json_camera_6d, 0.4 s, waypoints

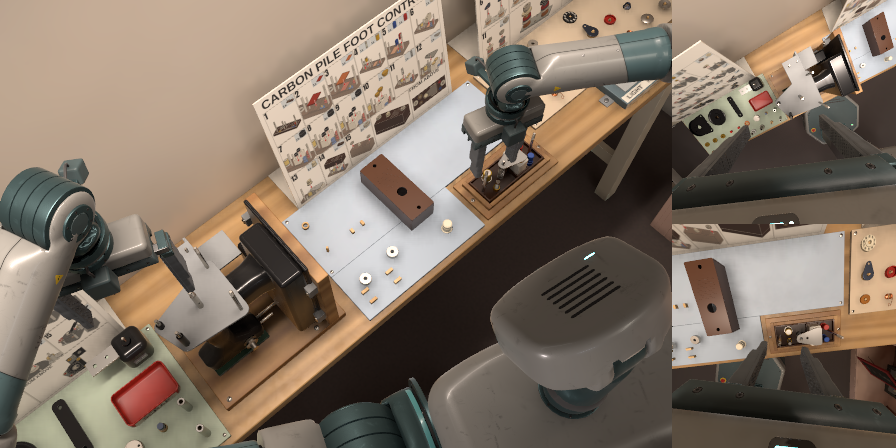R 291 -115 1312, 9 44 90, 91 -40 11, 62. L -263 99 938, 9 44 89, 94 -34 7, 128. Base. Camera 1260, -9 -44 -90
{"right": {"position": [0.291, -0.115, 1.312], "rotation": [-0.408, -0.805, 0.431, 0.909, -0.403, 0.108], "gripper": 0.062}, "left": {"position": [-0.263, 0.099, 0.938], "rotation": [-0.331, -0.834, 0.441, 0.939, -0.335, 0.071], "gripper": 0.128}, "base": [0.000, 0.000, 0.000]}

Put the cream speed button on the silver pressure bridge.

{"right": {"position": [0.237, -0.061, 1.302], "rotation": [-0.090, -0.893, 0.442, 0.992, -0.121, -0.041], "gripper": 0.062}, "left": {"position": [-0.263, 0.099, 0.938], "rotation": [-0.332, -0.835, 0.440, 0.939, -0.335, 0.072], "gripper": 0.128}, "base": [0.000, 0.000, 0.000]}
